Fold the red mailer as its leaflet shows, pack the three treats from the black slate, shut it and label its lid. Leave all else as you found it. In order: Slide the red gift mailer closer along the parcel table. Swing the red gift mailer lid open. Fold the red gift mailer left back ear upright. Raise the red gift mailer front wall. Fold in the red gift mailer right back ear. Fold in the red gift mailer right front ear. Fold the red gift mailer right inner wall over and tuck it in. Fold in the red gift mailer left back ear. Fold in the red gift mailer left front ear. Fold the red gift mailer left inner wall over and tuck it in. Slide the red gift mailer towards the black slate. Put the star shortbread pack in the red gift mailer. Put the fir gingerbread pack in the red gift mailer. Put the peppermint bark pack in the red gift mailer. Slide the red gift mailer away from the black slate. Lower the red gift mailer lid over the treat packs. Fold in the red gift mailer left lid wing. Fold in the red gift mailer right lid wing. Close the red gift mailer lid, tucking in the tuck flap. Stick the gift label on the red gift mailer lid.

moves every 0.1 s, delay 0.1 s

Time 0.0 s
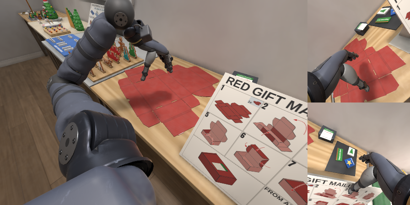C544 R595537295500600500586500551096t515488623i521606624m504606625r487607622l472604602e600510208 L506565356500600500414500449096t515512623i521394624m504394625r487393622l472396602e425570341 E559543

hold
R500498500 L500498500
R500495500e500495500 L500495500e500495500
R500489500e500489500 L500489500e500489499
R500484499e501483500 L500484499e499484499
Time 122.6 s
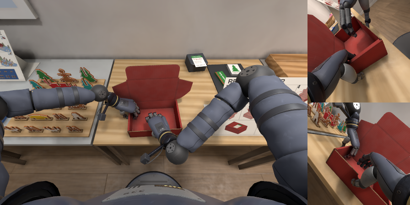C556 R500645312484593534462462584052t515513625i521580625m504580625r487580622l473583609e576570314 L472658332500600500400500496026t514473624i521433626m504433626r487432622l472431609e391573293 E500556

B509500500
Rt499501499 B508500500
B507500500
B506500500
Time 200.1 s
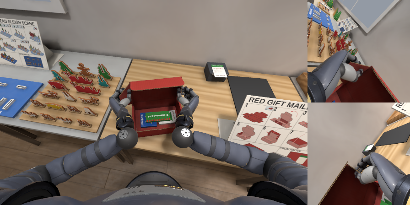C556 R533613342464514592593499537002t515539622i520556623m504556625r488557621l473569609e601616264 L473613341535514593594500465000t516462622i521449624m504448625r487446621l472432609e410622256 E500556

R490510481500499501500r500499500 L510511483500500499500m501511495l501501500e505504492
R491512483i500493498m500486493l500499500 L508514484e503503492
R492514484500498501500 L505517485500500500500t500488495r500501500e501503490
R492516485500497501500t501507498i500491497m501484492r500499500l500499500 L503520486500501500500
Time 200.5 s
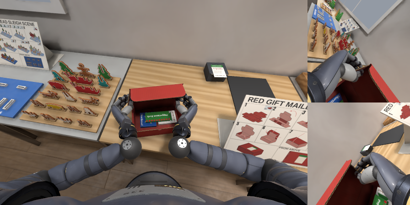C556 R531617335465512593594499535005t515539622i521559625m504559627r488556621l473568609e598619260 L475616334534512593594500466000t517464623i521450624m503449626r488448620l473433609e411624253 E500556

R493517486501497501500 L502521487500501499500
R494518488 L501523488t497486495i499506498l500501500
R495520488500497501500t497508497r500499500l500499500e502501493 L501524488499501499500
R497521487 L500523487500501499500t496487495m502512493r500501500
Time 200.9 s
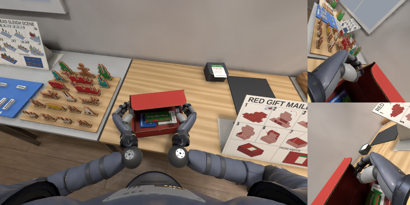C556 R531623329465510593594499535004t519539622i521558625m506557626r488556621l472568609e599620255 L476622328534509594594500466000t519464623i521449624m503448626r487448621l472433609e411625248 E500556

R499520487500498501500 L500522487
R500515492t494509496i499495498m499488494r500499500l500499500 L501517491
R500506498500499500500t496509497i500496499m499491496 Lt495486495m504513493r501502499l500501500
R500501501t501504499i500499500m499502502l500499500
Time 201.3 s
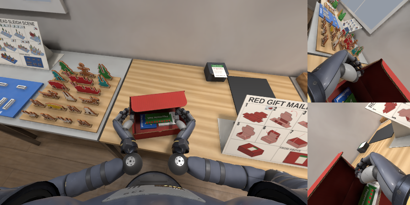C556 R531629325463509593593500537000t515542621i521553623m505547621r488554621l472567609e600621252 L475627325534507594594500466000t518464623i520450624m501449626r487449621l472434609e410625245 E500556

Rt501499501i500501501m500503503
Rt500497501l500499500 Lt494486494r500501500l501501500
Rt500498501 L502506498499501500500
hold
Rl500499500
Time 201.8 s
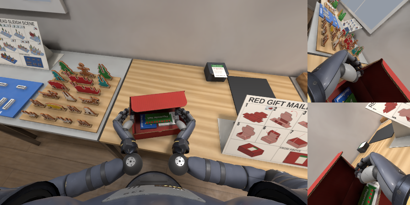C556 R531629324463509592593500537000t516540622i521555624m504550624r488554621l472565609e600621252 L475627324533507594594501466000t517464623i520450624m502449626r488449621l473435609e410625244 E500556

Rt500501500m500499500
R501499501t500499500i500501500m500502500r500502500
R502497502500499500500t499494501i500505501m500508501r499506501l500501500
R502497502t499490501i500509501m500513501r499509501l500502500
Rt500491501i500508501r500508500
Rt500494501i500506500m500511501 Lt495486495m503513492l500501500
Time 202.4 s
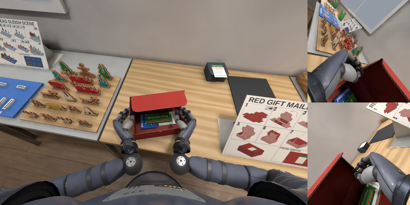C556 R531628325462509592593500538008t515535623i521560625m504556624r487560622l472566609e601620252 L475627324533507594594501466000t516465623i520450624m503449626r488449621l473435609e410625244 E500556

R500499501i500503501m500509502 L501506499
R502496504500498500500m500508502
R504491507499496500500 Li500504498m504514492l500501500
R505489508499495499500i501497499m500501500
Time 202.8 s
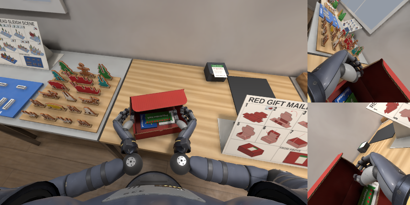C556 R532627325461509592592500539023t515529624i521568626m504566625r488564621l472567609e602619252 L475627324533507594594501467000t515465623i520451624m501449625r488450621l473436609e411625245 E500556

R504488507499495499500m500497499
R504488506499495499500i500497499m500496499
R504488505498495499500m500497500
R503491504i500497500
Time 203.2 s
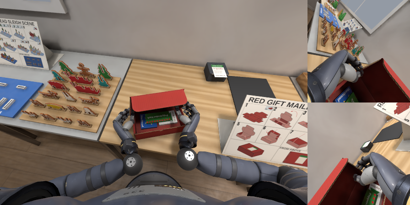C556 R533622328455511589589500545022t515529624i521566625m504566625r488564621l472567609e607615254 L475627324533508594594500467000t515465623i521451624m504449625r488449621l472437609e410625244 E500556

R501496502500499500500
hold
hold
R501500503500499500500t500505500m500495500r500496500l500494500
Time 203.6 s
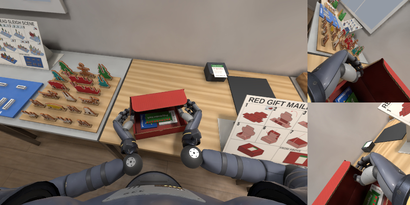C556 R534620329453512587588500548021t515529624i521565626m504564625r488564621l472567609e610613255 L475627324533508594594500467000t515465623i521451624m504449625r488449621l472437609e410625244 E500556

R502499505500497500500i500499500
R502499506500497500500t500505500m500495500r500496500l500494500
R502499505500497500500t500504500m500501500r500496500l500494500
R501500504t500504500r500496500l500494500
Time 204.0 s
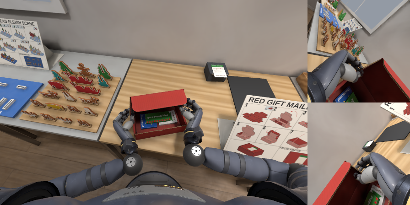C556 R535620330450512586586500551013t515534624i521564626m504560625r488560621l472560609e611612255 L475627324533508594594500467000t515465623i521451624m504449625r488449621l472437609e410625244 E500556

Rt500504500r500495500l501494500
Rt500504500r499500500 L501502500498501500500
Rt500504500r500501500 L501500501497501501500
R500499502t500504500 L503499503497499501500
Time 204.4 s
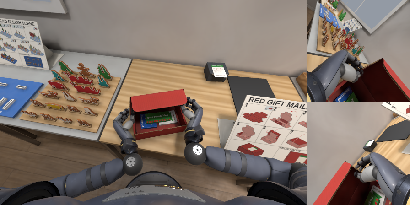C556 R535620331449512585586500552009t515539624i521564626m504562626r487557622l473553610e612611255 L475627324533509594594500467000t515465623i521451624m504449625r488449621l472437609e410625244 E500556

R499497504t500502499i500497499m500498499r500499500l500505500e500498506 L505498505498498500500
R499497506t501508497i499493498m500496499 L507498506499497500500
R499497506t501515494i499489497m500494498r500498499 L508499505499496500500
Rt502518492i499487496m500493498r501497499 L509500504499496500500
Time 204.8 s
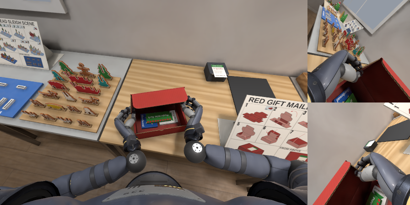C556 R535619333449512585586500551004t516543623i521563625m504561625r487557622l473557609e612610257 L477626326529512595596500471000t514465623i521451624m504450625r488450621l472437609e414627245 E500556

Rt501515493m500493497 L509500503500496500500
hold
Rt501513494m501492497 L504501502500500499500
Lt498486495m502513493r500501500l500501500
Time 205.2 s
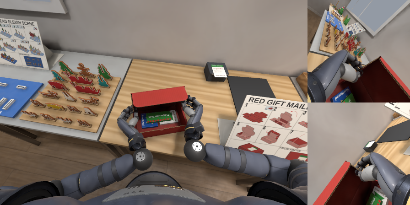C556 R535618333450512586586499551001t516545622i521562625m504561625r488557621l473558610e612610257 L479626326523513597597501477000t514465623i521450624m504450625r488450621l473437609e420629246 E500556

hold
R497500500500498501500 L503501501
R496500500500495501500 L505502501500499500500
R495500500500492501500 L508502502500496500500
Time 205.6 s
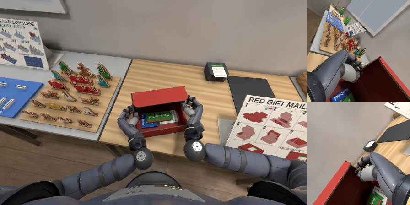C556 R535618333449513585586500551002t516545622i521562625m504561625r488557621l473558610e612610257 L479626327522512597598501478000t514465623i521450624m501450625r488451621l472438609e421629246 E500556

R495500500500493501500 L510502502500495499500t499486495m504514492r500501500l500501500
R495500500500495501500 L510501502500495499500
L507501502
R494500499t499513494 Lm503513492l500501500
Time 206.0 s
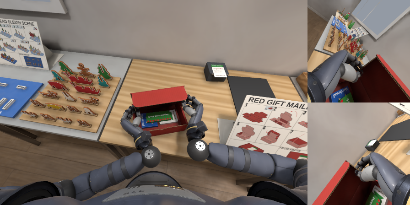C556 R535618333445512582583499556002t516545622i521562625m504562625r488557621l473558610e614608257 L480626327512512599599501488001t515465623i521448624m503449626r488451621l472438609e428631246 E500556

hold
hold
R495503496 L505503500i499507497m504514491r500501500l501501500
R496506494501497501500 L505506498
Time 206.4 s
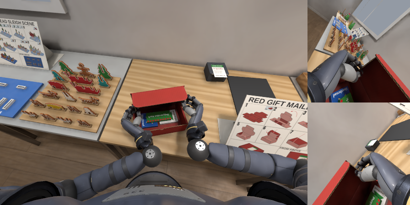C556 R535618333445512582583499556003t516545622i521562625m504562625r488557621l473558610e614608257 L481626327512512599599501488001t514465623i521448624m501449625r488452621l472439609e429631246 E500556

R497508492501498501500 L504507496501503499500
R497509491501499501500 L503508496501504500500
R498510490501500501500 L502509495501506500500
R499511490500501501500t501512495r500496498 L501510495501507500500m502514493r500502499l500501500
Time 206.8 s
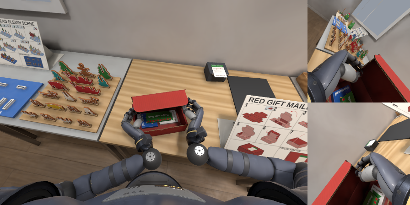C556 R535621331446510584584498554002t515545622i521562625m505562625r488558622l473558610e614609255 L481628325513510599599501487001t513464623i520449624m503449625r488452621l473440609e428631245 E500556

R500512491500501500500 L500511495500507500500
R501512492500501500500 L500510496500507500500
Lt501487496m499513493l500501500
R499505498499500500500
